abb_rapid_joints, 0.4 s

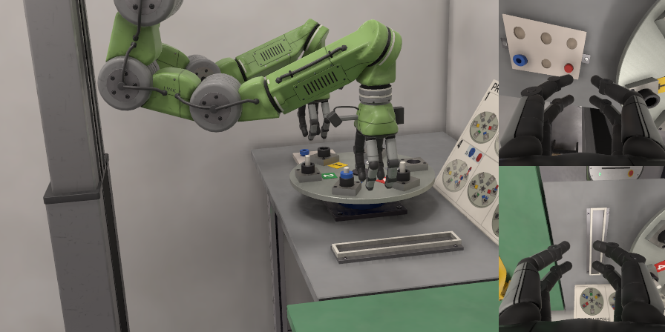R joints 12 -19 80 53 116 153 13, 475 -283 183, 0 0 -100, -1 100 0, 34, tips 19 -25 146, 18 25 146, -18 24 147, -18 -25 147. L joints 10 -20 70 60 126 141 -145, 468 264 124, 0 -1 -100, 17 -99 1, 25, tips 18 20 146, 18 -21 146, -18 -20 147, -18 21 147. Torso joints 814. Base. Camera 111 -1532 645, 9 94 -31, 99 -12 -6
T_ROB_R: MoveAbsJ [12.3,-19.0,80.0,53.4,116.0,152.7,13.1], vmax, fine, tool0;
T_ROB_R: g_MoveTo 33.5;
T_ROB_R: Set_thumb [18.6,-24.9,146.5];
T_ROB_R: Set_index [18.4,24.7,146.4];
T_ROB_R: Set_middle [-18.4,24.4,146.6];
T_ROB_R: Set_ring [-18.4,-24.6,146.9];
T_ROB_L: MoveAbsJ [10.0,-20.3,69.8,59.6,125.8,140.8,-144.9], vmax, fine, tool0;
T_ROB_L: g_MoveTo 25.3;
T_ROB_L: Set_thumb [18.2,20.4,146.4];
T_ROB_L: Set_index [18.4,-20.9,146.3];
T_ROB_L: Set_middle [-18.4,-20.4,146.7];
T_ROB_L: Set_ring [-18.4,20.8,146.6];
Set_torso [814.0];
Set_base [0.0,0.0,0.0];

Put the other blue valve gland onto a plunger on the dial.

T_ROB_R: Set_thumb [18.6,-25.0,146.4];
T_ROB_R: Set_index [18.4,25.6,146.8];
T_ROB_R: Set_middle [-18.4,25.0,146.7];
T_ROB_R: Set_ring [-18.4,-24.3,146.9];
T_ROB_L: MoveAbsJ [22.5,-12.1,61.7,54.6,131.6,131.7,-149.0], vmax, fine, tool0;
T_ROB_L: g_MoveTo 25.1;
T_ROB_L: Set_thumb [18.4,21.0,146.7];
T_ROB_L: Set_index [18.4,-20.8,146.3];
T_ROB_L: Set_middle [-18.4,-20.7,146.8];
T_ROB_L: Set_ring [-18.4,21.0,146.3];
Set_base [0.1,0.1,0.0];
